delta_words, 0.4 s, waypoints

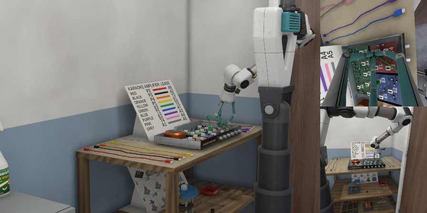R 311 445 2403, -15 91 39, 23 42 -88, 8, tips 0 -9 198, 10 5 198, -10 4 198. Base. Camera 1345, 0 15 99, 100 0 0

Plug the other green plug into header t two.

R right 0 open 16t500491501i506504501m495504501
